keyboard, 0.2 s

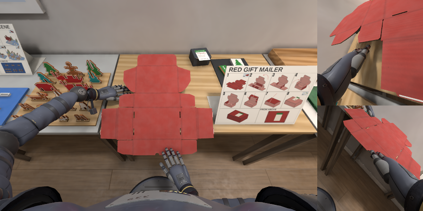R 64 730 108, -11 95 30, -34 -32 89, 30, tips 56 104 74, 27 143 97, 4 154 101, -17 145 98, -40 123 85. L -255 650 480, 7 97 25, -85 19 -49, 27, tips 55 -104 75, 26 -139 102, 5 -153 102, -17 -145 97, -40 -121 88. Base. Head 0 56. Camera 1447, 0 82 57, 100 0 0

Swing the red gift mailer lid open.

R> x1 ring 0 1 -1 L> d40 f4 w13 e2 l7 index 1 -2 -2
